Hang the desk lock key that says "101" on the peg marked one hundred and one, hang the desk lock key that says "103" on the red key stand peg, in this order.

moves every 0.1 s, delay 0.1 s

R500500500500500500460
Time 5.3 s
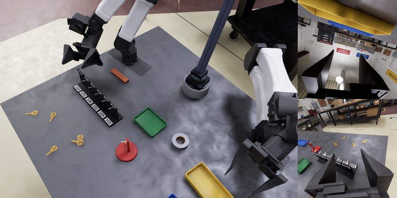C553 R437669419469530409405497531075 L562672310424526440563503422075

R504499495503497503460
R510497487507492507461
R514494480511488510500
R517493477513486512500
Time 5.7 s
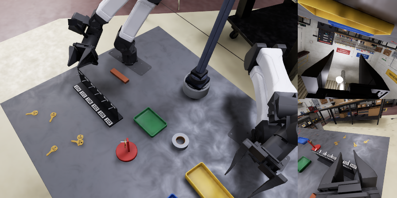C553 R439669416473532409404492526034 L562672310424526440562503422075

R517493478514486513500
R518493478514486512500
R518495478514486512500
R518495478514486513500
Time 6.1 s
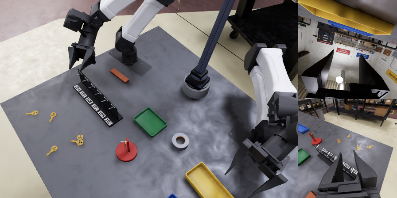C553 R445666408482542411404475508034 L562672310424526440563503422075

R518496478514486513500
R519497477513486512500
R519498477513486511500
R520499478513486510500
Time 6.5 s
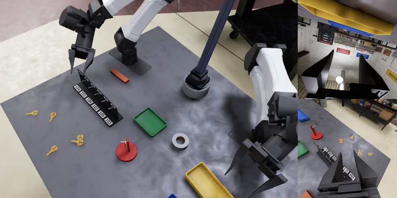C553 R451664400488552415410459487034 L562672310424526440562503422075

R521500478514486510500
R520503478515486509500
R520503478515485510500
R519502478515484511500
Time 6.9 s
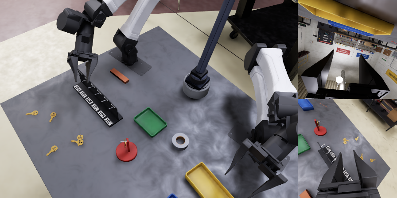C553 R457664392493563423419452467034 L562672310424526440562503422075

R519500478514484512500
R519499478514484513500
R520499478513485513500
R520501479514485512500
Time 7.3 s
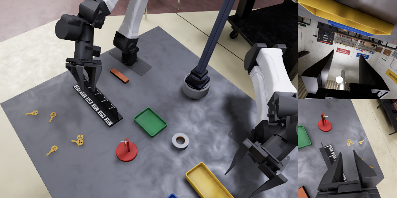C553 R463664384496574433433448447034 L562672310424526440562503422075

R520502479514484512500
R520502479515484512500
R519501480514484513500
R519502481515484513500
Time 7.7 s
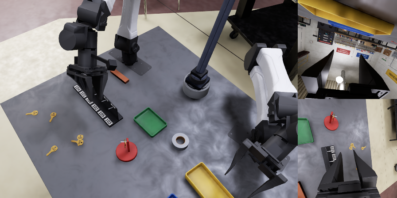C553 R469664376495583444451449429034 L562672310424526440562503422075

R519502481515484513500
R519503480515485513500
R519503481515485513500
R518504482515484513500
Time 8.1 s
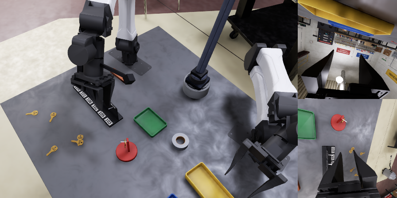C553 R475664368490589456471455416034 L562672310424526440562503422075

R518504482515484513500
R518505481515484513500
R518505481515484513500
R518506481516484513500
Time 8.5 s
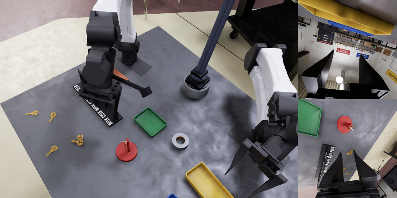C553 R481665362484593466489464407034 L562672310424526440562503422075

R518506481516484513500
R518507481516484513500
R517507483515485512500
R515507486513486511500
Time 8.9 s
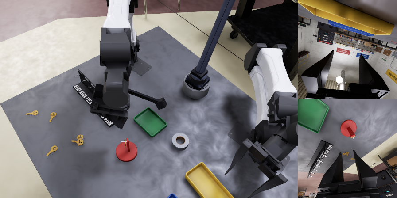C553 R488667353473594478512481403034 L562672310424526440562503422075

R511506489510489509500
R508504492508492507500
R505503495505494504500
hold
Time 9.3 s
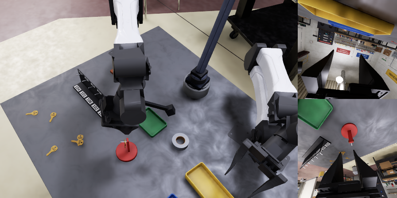C553 R491668350467593485522492403034 L562672310424526440563503422075

hold
hold
R499503499501499501500
R497518493501501499500
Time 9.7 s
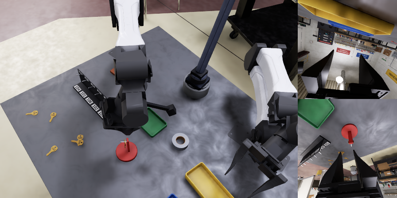C553 R492669349466593485525494403034 L562672310424526440562503422075

R495533487500502497500
R494537487500502496500
R493531492
R495520496
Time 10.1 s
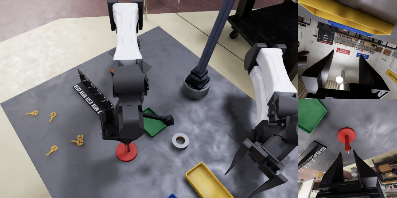C553 R490678345469594486523493403034 L562672310424526440563503422075

R497512499
R498508500
R499506501
hold
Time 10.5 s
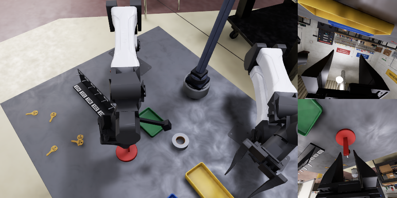C553 R489681344469594486522492403034 L562672310424526440563503422075

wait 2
R499505501
R499507502
R499507502
R499505502501500500500
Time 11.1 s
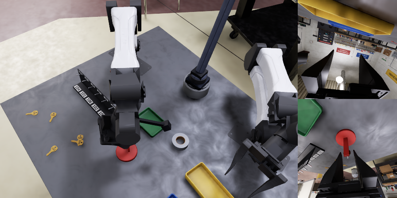C553 R489682345469594486522493403034 L562672310424526440562503422075

hold
R499501500
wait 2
R499501500500500500482
hold
R499501500
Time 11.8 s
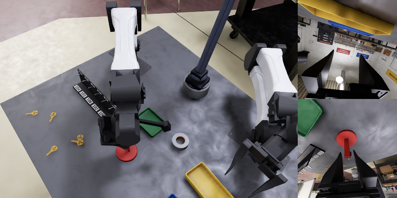C553 R489683345469594486522493403034 L562672310424526440562503422075

hold
hold
R499501500500500500496
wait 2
R494497500
R490494499
R487492498
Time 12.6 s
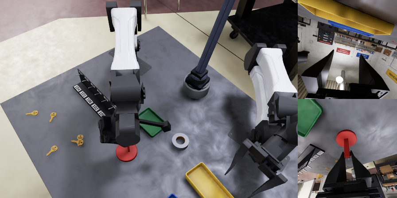C553 R489683345469594486522493403019 L562672310424526440562503422075

R485492497
R485492497
R484491498
R484487498499500501500
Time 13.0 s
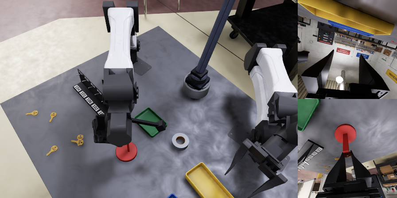C553 R484681344469594487522494403019 L562672310424526440562503422075

R483485502499499501500
R479487514499496501500
R474488528499492501500
R469491541499489502500
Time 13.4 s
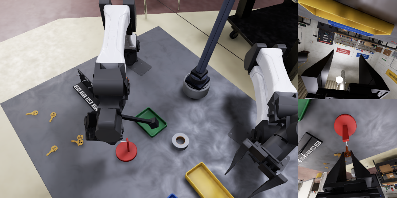C553 R479677345468594485524493403019 L562672310424526440562503422075

R466493548499487502500
R465496552499486502500
R465498554499486502500
R466499554499486503500
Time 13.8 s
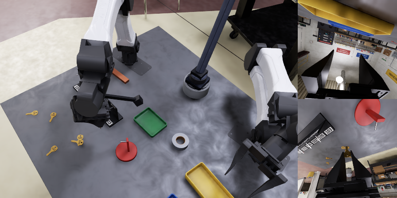C553 R467675360468593480537493407019 L562672310424526440562503422075

R466499554499486503500
R466499554500486503500
R466499554500486503500
R466499554500486503500
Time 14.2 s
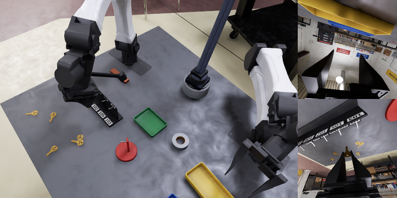C553 R454674378468591475552494415019 L562672310424526440562503422075

R468498551500487503500
R474498541500489502500
R481499531500492502500
R488499519500495501500
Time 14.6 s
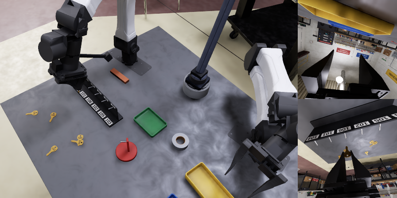C553 R443673395470591471565497424019 L562672310424526440562503422075

R493500512
R496500506
hold
R500500502
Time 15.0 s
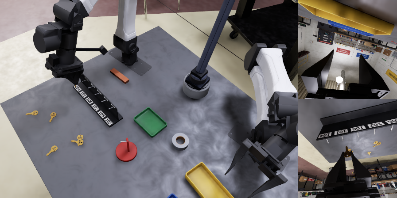C553 R439673400470591470568498427019 L562672310424526440563503422075

hold
R500500501
hold
R500502501
R503512504501501500500
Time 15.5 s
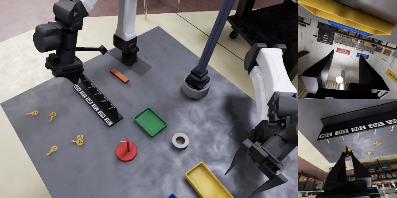C553 R439673400470590470568498427019 L562672310424526440562503422075

R506522506502502500500
R507522508
R506516507
R505507505
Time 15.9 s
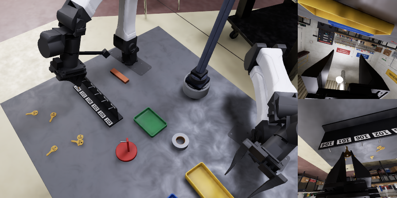C553 R441680403470591472566499425019 L562672310424526440562503422075

R504504503
hold
hold
hold
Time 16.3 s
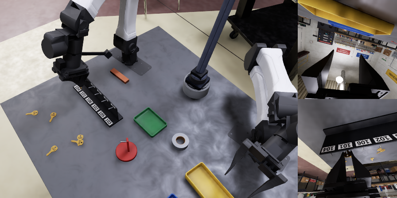C553 R442681404470591472567499425019 L562672310424526440562503422075

R501500501
R502499502
R503499502
R503499502
hold
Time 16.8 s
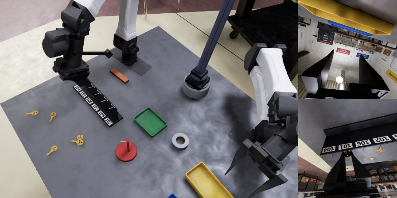C553 R443681404470591472567499425019 L562672310424526440562503422075

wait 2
R503501501
R504501502
R504502503
R504502503
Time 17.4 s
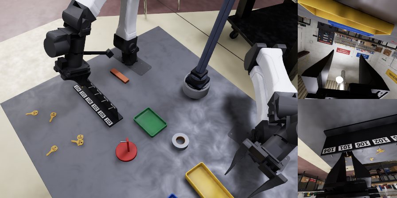C553 R444681405470591472567499425019 L562672310424526440562503422075

R504502503
R504502503
R504501503499500501500
hold
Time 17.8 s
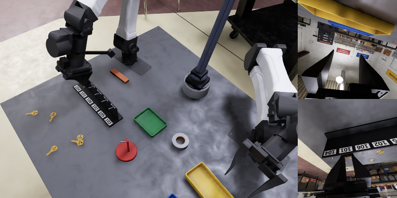C553 R445681406470591472567499425019 L562672310424526440562503422075

R502500502
R501500501
hold
hold
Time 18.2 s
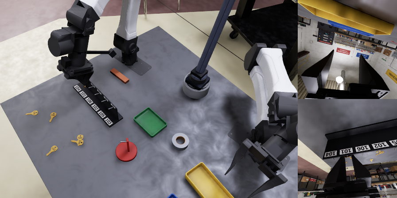C553 R445682406469591471567499426019 L562672310424526440562503422075

R501500501500501500514
hold
R501500500500500500500
hold
R501500501
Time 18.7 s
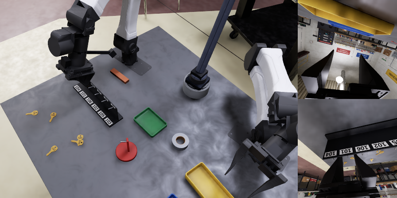C553 R445682406469591471566498425033 L562672310424526440562503422075

hold
R501493501
R503481501
R503472499500502500500
R501470494501505499500
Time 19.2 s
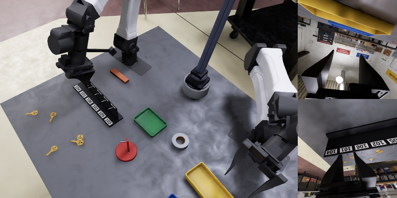C553 R446678406470591471566499425033 L562672310424526440562503422075

R498475485501510497500
R495484476501514496500
R494493468501518495500
R495499463501520496500
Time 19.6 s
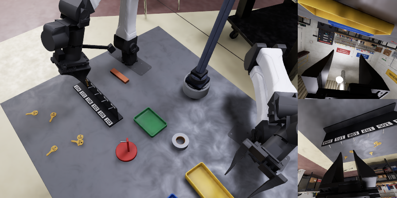C553 R445671401469592476557497418033 L562672310424526440562503422075

R495503459501522496500
R494506456501522497500
R494510456501522498500
R496513456500522499500
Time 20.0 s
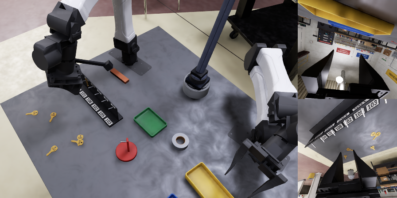C553 R443672386468594484534495406033 L562672310424526440563503422075

R498516455500522500500
R499518454500522500500
R500521453500522501500
R502523454500521502500
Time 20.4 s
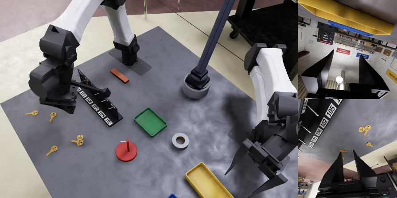C553 R443677371465594492508494400033 L562672310424526440562503422075

R504522459500519503500
R503519467500515503500
R502514478500511502500
R501509487500507501500
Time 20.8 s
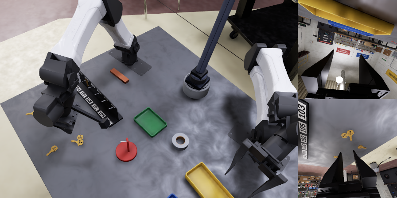C553 R444684357462592499487493401033 L562672310424526440563503422075

R501506492
hold
hold
hold
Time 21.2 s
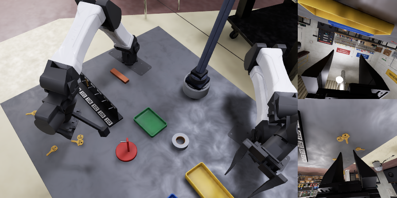C553 R444686355461592500483493402033 L562672310424526440562503422075

R499512500501500498484
R499522501500500496500
R500525500500500495500
R499521502
R498514500
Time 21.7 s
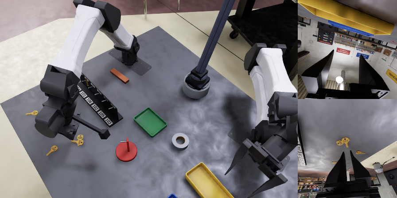C553 R444691354464593500482493402017 L562672310424526440563503422075

R499509500500500498500
R499506501
R500505502
hold
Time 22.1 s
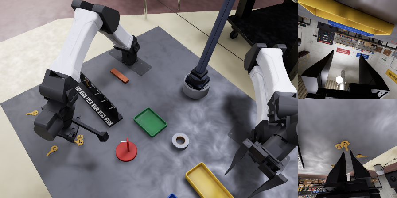C553 R443694354466594499482493402017 L562672310424526440563503422075

hold
hold
R500509501
R500513500500499498500
R501515500
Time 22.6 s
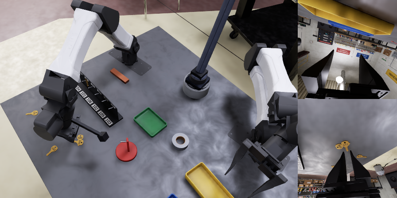C553 R443694354466594499482493402017 L562672310424526440562503422075

R501513500
R500509501
R499507501
hold
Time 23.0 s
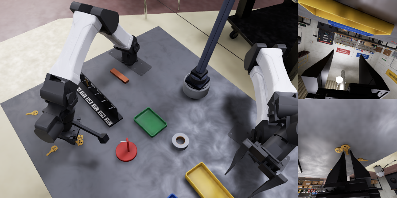C553 R443697354468595499483493402017 L562672310424526440562503422075

hold
R500507501501500499490
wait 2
R500507501501500499497
hold
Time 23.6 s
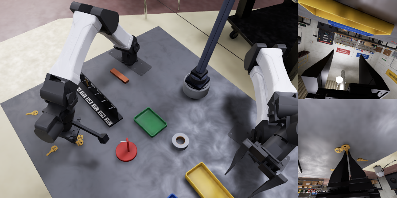C553 R443697354468595499483493402006 L562672310424526440562503422075

hold
R500507501501500500507
hold
hold
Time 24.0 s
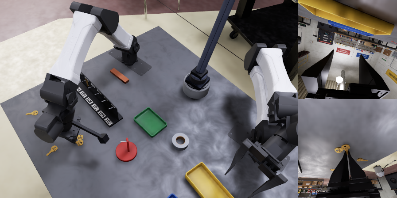C553 R444697354468595498483493402006 L562672310424526440562503422075

hold
hold
R503493499500499499500 L490494507498506497460
R506480497499499500500 L488492509498508497460
R504479497 L490492508498507497470
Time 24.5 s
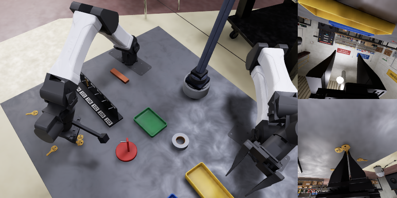C553 R444697354468595498483493402006 L562671311424526441562502421064

R503484497 L497496503499502499500
hold
hold
R500494497498500500500
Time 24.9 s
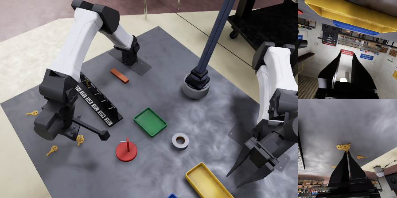C553 R445693354468595499484493402006 L559670312421526445557499418034

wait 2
R510483493496499496500 L488486496499502499500
R520473489494498491500 L477474494499504498500
R530470486492497486500 L470469498497509496500
R537473485492496483500 L471472505495512494500
